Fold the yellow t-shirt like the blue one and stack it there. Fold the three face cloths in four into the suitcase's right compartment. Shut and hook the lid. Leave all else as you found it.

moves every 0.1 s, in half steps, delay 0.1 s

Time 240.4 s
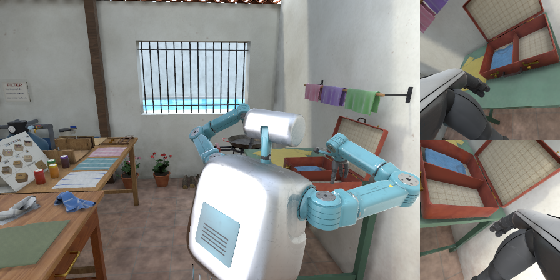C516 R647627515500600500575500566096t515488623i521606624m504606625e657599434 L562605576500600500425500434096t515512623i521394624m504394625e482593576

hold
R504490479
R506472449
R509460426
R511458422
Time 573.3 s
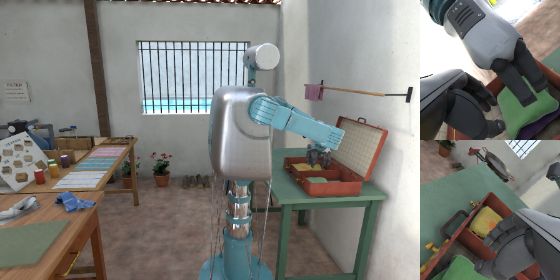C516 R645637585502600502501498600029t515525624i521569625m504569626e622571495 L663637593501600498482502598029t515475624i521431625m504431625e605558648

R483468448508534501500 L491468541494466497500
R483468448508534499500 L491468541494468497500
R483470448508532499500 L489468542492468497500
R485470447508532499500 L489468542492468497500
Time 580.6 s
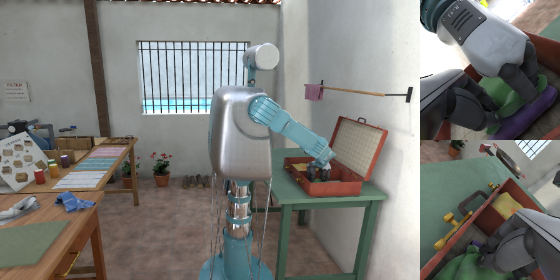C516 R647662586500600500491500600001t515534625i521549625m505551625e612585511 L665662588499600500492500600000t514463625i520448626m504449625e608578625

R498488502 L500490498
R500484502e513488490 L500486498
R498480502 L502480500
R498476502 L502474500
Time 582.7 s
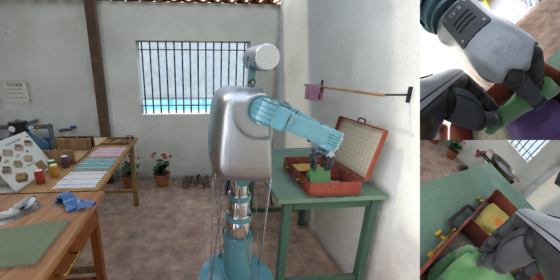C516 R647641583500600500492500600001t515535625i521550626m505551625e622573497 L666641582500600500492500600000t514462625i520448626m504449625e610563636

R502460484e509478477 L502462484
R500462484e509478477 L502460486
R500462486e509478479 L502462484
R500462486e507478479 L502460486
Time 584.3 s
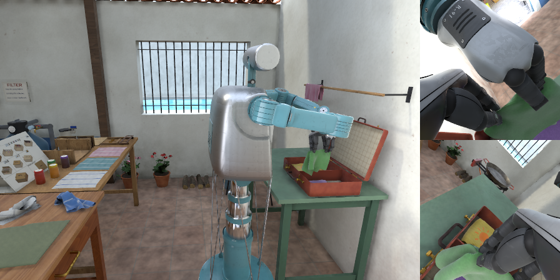C516 R644614583500600500492500600001t515535625i521550626m505551625e626558492 L662614582500600500491500600000t514462625i520448626m504449625e608545646

hold
hold
hold
hold
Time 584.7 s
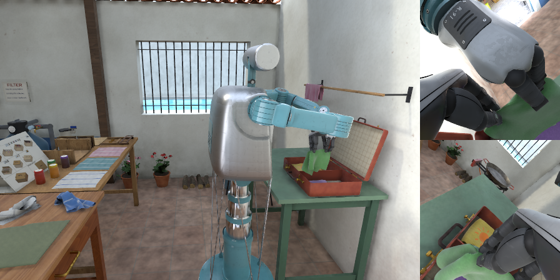C516 R644614583500600500492500600001t515535625i521550626m505551625e626558492 L662614582500600500491500600000t514462625i520448626m504449625e608545646

hold
hold
hold
hold
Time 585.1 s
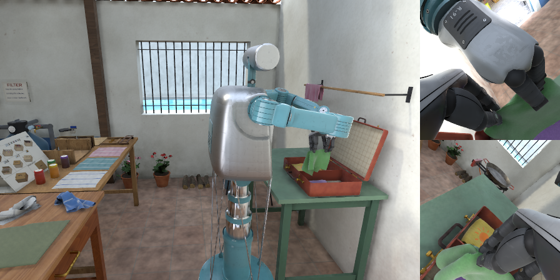C516 R644614583500600500492500600001t515535625i521550626m505551625e626558492 L662614583500600500491500600000t514462625i520448626m504449625e608545646

hold
hold
hold
hold
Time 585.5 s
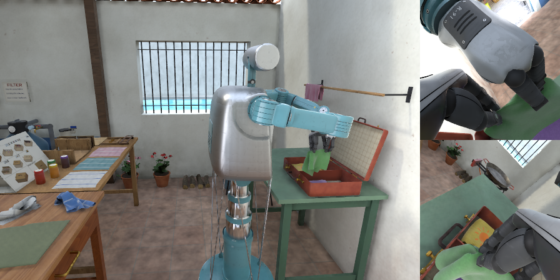C516 R644614583500600500492500600001t515535625i521550626m505551625e626558492 L662614583500600500491500600000t514462625i520448626m504449625e608545646

B500503500
B500511500
B500520500
B500529500
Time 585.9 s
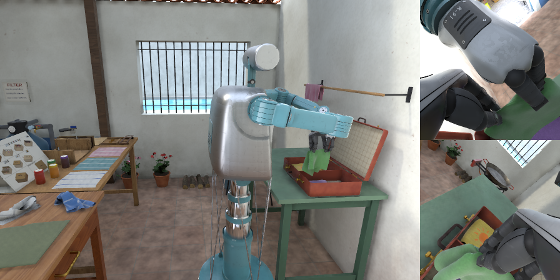C516 R643614584500600500492500600001t515535625i521550626m505551625e626558494 L662614584500600500492500600000t514462625i520448626m504449625e608545648

B500538500
B500545501
B501552501
B501557500
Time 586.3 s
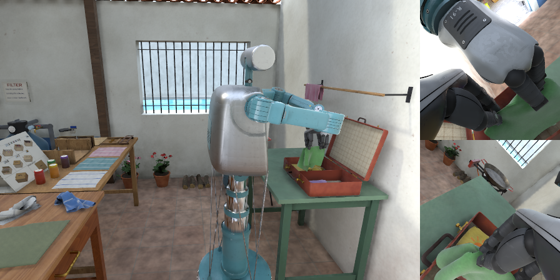C516 R642614600500600500492500600001t515535625i521550626m505551625e625558510 L661614600500600500491500600000t514462625i520448626m504449625e607545664

B500562500
B500565501
B500568501
B501568500
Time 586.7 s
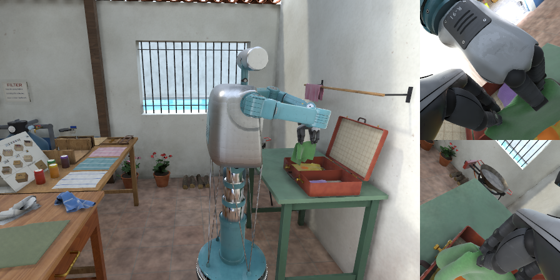C516 R640614628500600500492500600001t515535625i521550626m505551625e623558537 L659614627500600500491500600000t514462625i520448626m504449625e604545691

B501568500
B500566501
L500500500 B500563501
B500558500
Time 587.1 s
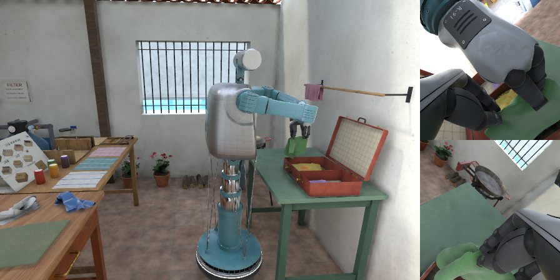C516 R638614658500600500491500600001t515535625i521550626m505551625e621558567 L656614658500600500491500600000t514462625i520448626m504449625e602545721

B501553500
B501546501
B500539501
B500531500
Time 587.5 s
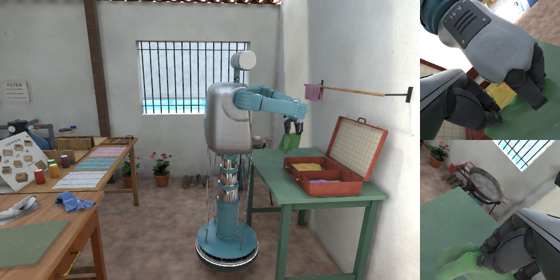C516 R636614682500600499491501600001t515535625i521550626m505551625e619558591 L654614682500600499491501600000t514462625i520448626m504449625e600545745

B500522500
B500513500
hold
hold
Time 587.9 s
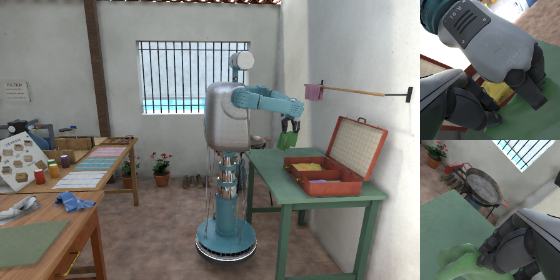C516 R635614693500600499491501600001t515535625i521550626m505551625e618558601 L653614693500600499491501600000t514462625i520448626m504449625e599545755

B500500500
hold
R498504498 L498504500
R492516485 L492516485
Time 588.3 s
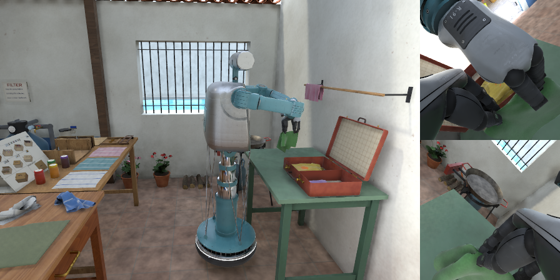C516 R635614692500600500491500600001t515535625i521550626m505551625e618558601 L653614692500600500491500600000t514462625i520448626m504449625e599545755

R486528469 L486528467
R483534462 L483534462
R483536462 L483536464
R481536464 L483536464
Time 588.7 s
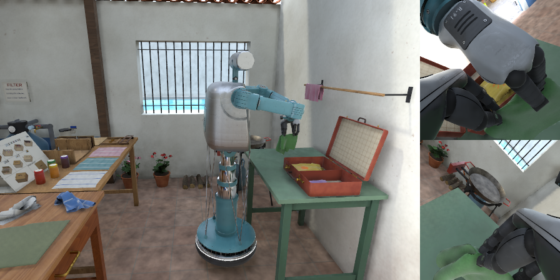C516 R632619687500600500491500600001t515535625i521550626m505551625e617560596 L651619687500600500491500600000t514462625i520448626m504449625e600547754

R481536464 L483536462
R483534462 L481536464
R484534466 L484536466
R489534475 L489534475
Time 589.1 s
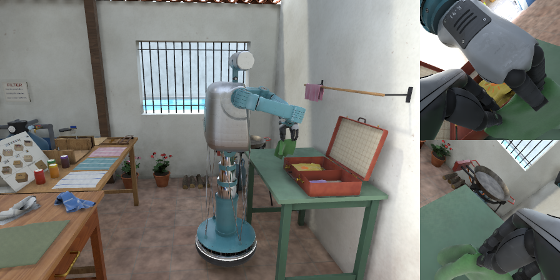C516 R628626680500600500491500600001t515535625i521550626m505551625e616564588 L647626679500600500491500600000t514462625i520448626m504449625e602550750

R492536483 L494534483
R494536487e495512493 L495536489
R495534489 L495536489
R495536489 L495536489
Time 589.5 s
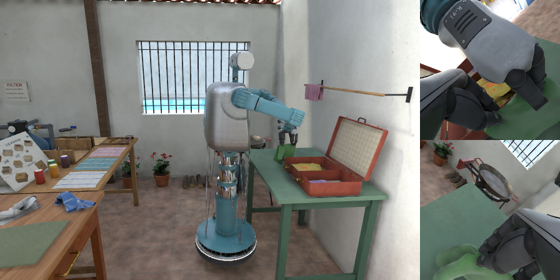C516 R626634676500600500491500600001t515535625i521550626m505551625e614568585 L645634675500600500491500600000t514462625i520448626m504449625e603554746

R495536491 L497534492
R495538507 L495538507
R495540521 L495540521
R493540529 L495540529
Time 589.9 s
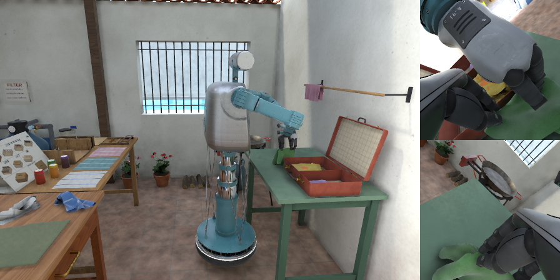C516 R625642674500600500491500600001t515535625i521550626m505551625e613572585 L644642674500600500491500600000t514462625i520448626m504449625e602559744

R494538531 L495538529
R496534531502500500500 L496534531
R496530531 L496532533
R496528531 L496528533
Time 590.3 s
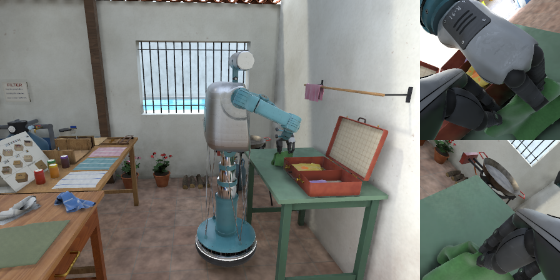C516 R624650681500600500491500600001t515535625i521550626m505551625e611577592 L643650680500600500491500600000t514462625i520448626m504449625e600565747

R496528531 L498526532
R498526531 L498528531
R498526532 L498528531
R496528537 L496530535
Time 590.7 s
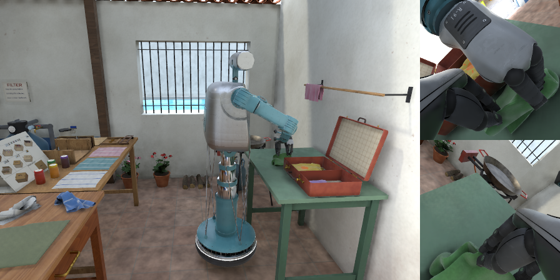C516 R624656687500600500491500600001t515535625i521550626m505551625e610581600 L642656687500600500491500600000t514462625i520448626m504449625e597569750

R495532539e486514550 L495530541
R495532541 L495532541
R495530541 L497532541
R497528541 L497530541
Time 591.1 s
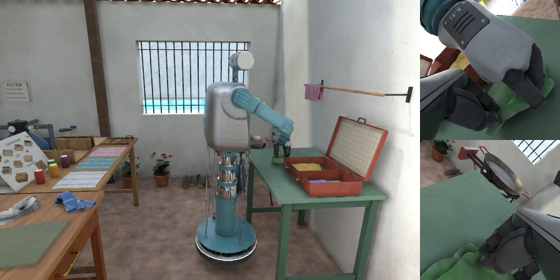C516 R623662695500600500491500600001t515535625i521550626m505550625e607584610 L641662695500600499491500600000t514462625i520448626m504449625e594574752

R496526537e468526548 L496526537
R497516523 L496516521
L499506506502500500500
L500500500
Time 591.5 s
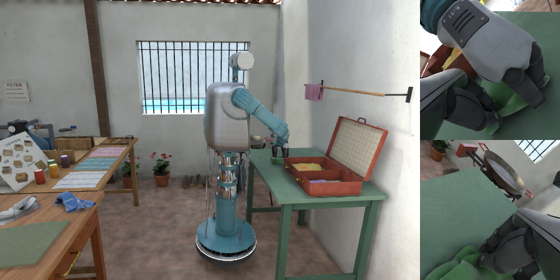C516 R622667703500600500491500600000t515535625i521550626m505550625e601589619 L641667702500600499491501600000t514462625i520448626m504449625e592577753

hold
hold
R500500502t503531487 L500498502
R500498504t502523491i499487494m499496497 L500496504t503477490i500513494m500504497
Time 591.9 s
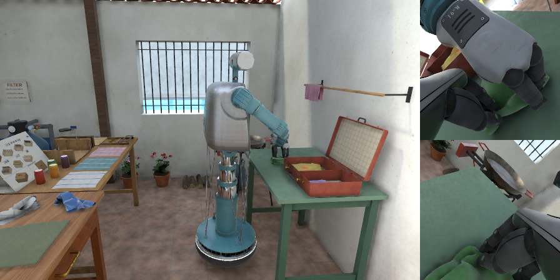C516 R622667703500600500491500600000t515535625i521550626m505550625e601589619 L641667702500600500491500600000t514462625i520448626m504449625e592577753

R500498504t501507497i500504500m499507499 L501496506t502495496i501499498m500493499
R501496506t500494499i499515500m499514500 L501496508t501509499i500487500m500489500
R499496506t500490500i499516501m500512500 L499496506t500512499i499485500m500487500
R499494506t500488501i499515499m500511501 L499494506t500513501i499486500m500489501
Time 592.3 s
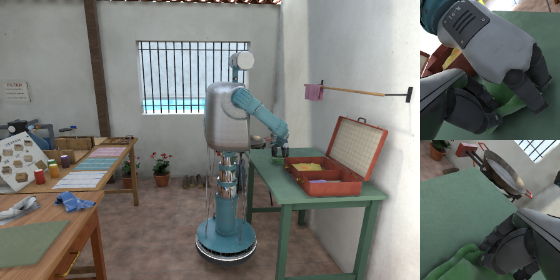C516 R622666704500600500491500600006t515536624i522556626m504557625e601589620 L641666703500600500491500600005t515463624i521443625m504443624e591576754

R499494506t500494500i500506499m500505500 L499496506t500506500i500495499
R501496506t500498500i500501499 L500496504t500501500
R500498504t500501500i500498500 L500498502i500502500
hold
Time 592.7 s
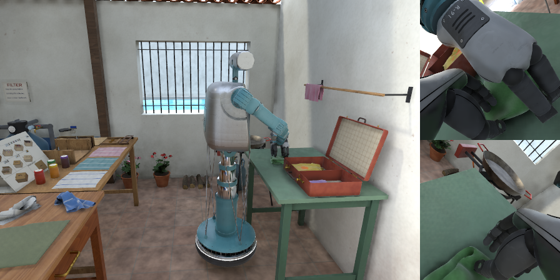C516 R622665705500600500491500600027t515525624i521569625m504567625e601588621 L641665704500600500491500600027t515474624i521432625m504432625e591576755

hold
hold
R500492498 L500492500
R500484498 L500482500
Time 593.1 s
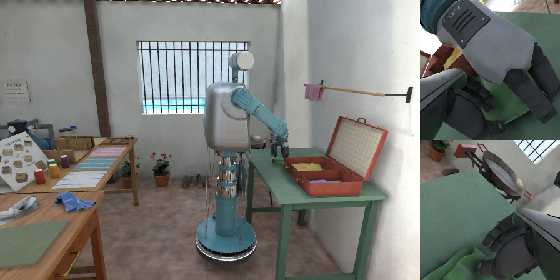C516 R622665705500600500491500600026t515526625i521567625m504567625e601588621 L641665705500600500491500600026t515474624i521433625m504432625e591576755

R500474500e506500487 L500472500
R500464500e508496485 L500466500
R500454500 L500454500
R500450500 L500450500
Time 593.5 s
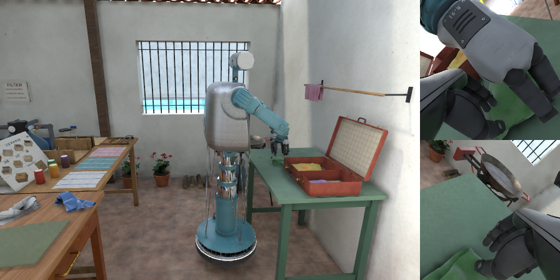C516 R622659705500600500491500600025t515526625i521567625m504567625e603587619 L641659705500600500491500600026t515474624i521433625m504432625e591572758

R500468500 L498466500
R500486500
R500498500
hold
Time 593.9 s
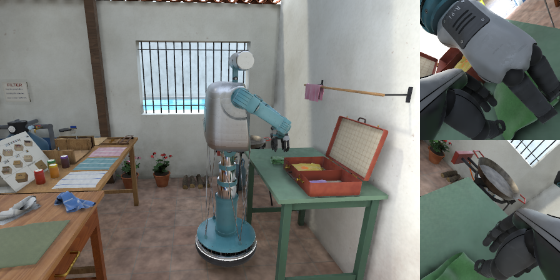C516 R622653705500600500491500600025t515526625i521567625m504567625e605584616 L641653705500600500491500600026t515474624i521433625m504432625e591567761

R500500498500502500500t500497500i500503500m500503500 L500500500500498500500t500503500i500496500m500497500
R498496482500514500500t500495500i500505500m500505500 L495494505498488498500t500505500i500495500m500495500
R496490466502526500500 L489488509498478498500m500496500
R493486459504532500500 L485486512498472498500
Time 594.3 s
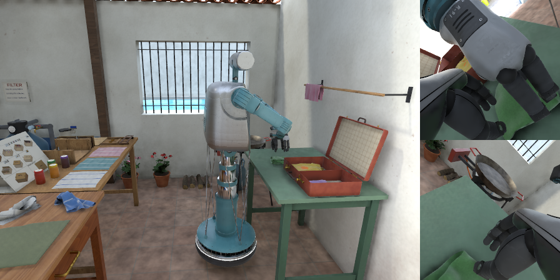C516 R622652703500600500498500600032t515523625i521571625m504571625e606584614 L640652705501600500485501599033t515477624i521429625m504429625e591566762

R493486459504534500500 L487486512496470499500
R493488459504534500500 L485486512496468499500
R493486459502534500500 L485486512496470499500
R495486458502534500500 L485486510496470499500
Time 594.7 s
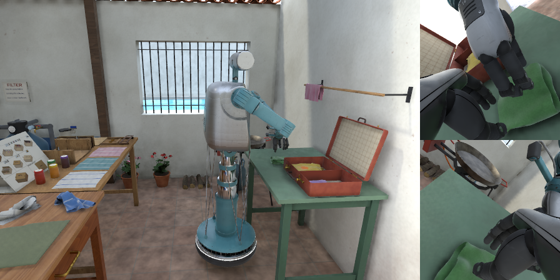C516 R620649694502600503522497597035t515522625i521572625m504572625e606586600 L637649708502600498463503593036t515479624i521428625m504428625e587560769

R495486458504534498500e484520454 L485486508496470499500
R495488462504530498500 L487486508496474499500
R496488466502528500500 L487486506496478500500e526436479
R496492470502526500500 L491490507498478500500e514452486
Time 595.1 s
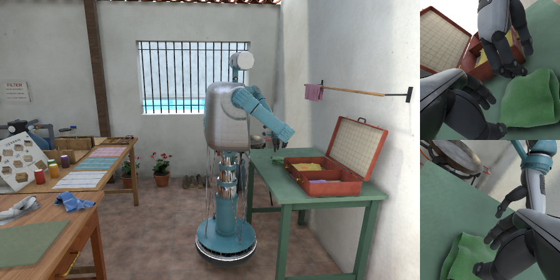C516 R619646686504600505544494589035t515522625i521572625m504572625e603590590 L634646710504600495446506584036t515479624i521428625m504428625e588549770

R497492472502522500500 L493492511500478498500e498478502
R495492476502520500500 L492494513500478500500e489494511
R495492476500520500500 L489494511500480500500e488494514
R496490470502524498500 L489490507498478498500e484494516
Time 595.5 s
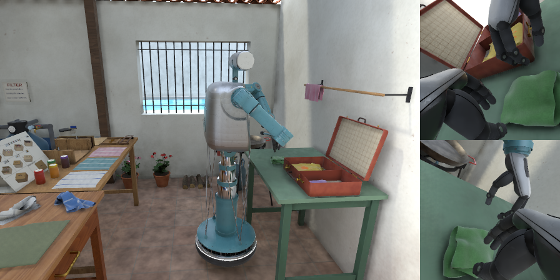C516 R618644680505600506559493581035t515522625i521572625m504572625e599594585 L632644711505600494434508574036t515479624i521428625m504428625e589543770

R495490462502528498500 L485490510498476498500e482496518
R497492474502520500500 L489492507498482500500e487500512
R499496490
hold
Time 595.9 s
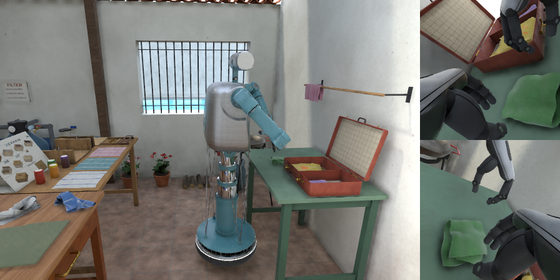C516 R617642674506600506570491570035t515522625i521572625m504572625e595597580 L630643713507600494424509564036t515479624i521428625m504428625e586543773

hold
R497492474500510500500t500502500i500498500m500498500 L489506479502490502500t500498500i500502500m500502500
R496482448500520500500t500505499m500499500 L479514462503478506500t500496500e525514475
R494478434500524500500t500501500m500499500 L474520453505472507500t500498500e525526475
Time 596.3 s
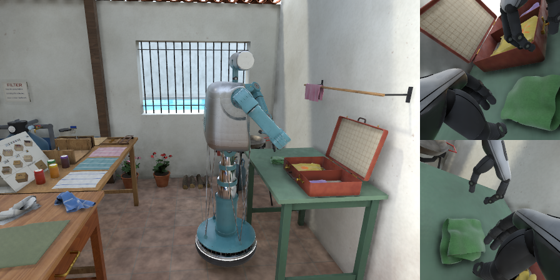C516 R617641671506600506574491567033t515523625i521571625m504571625e594597579 L629644711506600495421508560034t515478624i521429625m504429625e587543772

R494478436498522500500 L474520455505472507500t500496500i500503500m500502500e523532475
R494478438498522500500 L473520457505474505500t500501500i501500500m500501500e521538473
R497478440500524498500 L475520457503474506500i500499500m500499500e515548476
R497484446500522498500 L477522457502476504500m500499500e511556476
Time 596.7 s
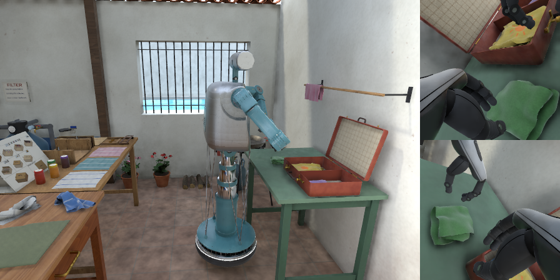C516 R615636657507600505584491554032t515523624i521570625m504571625e590596569 L623648702501600499410502543030t515475624i521431625m504430625e592549766

R498490452500518498500 L480528456500478502500e505566477
R501492456501516496500 L485532458500480500500e501572474
R501492458501514496500 L485532458500480500500e498574470
R499492458501514496500 L482530456500480498500e496572466
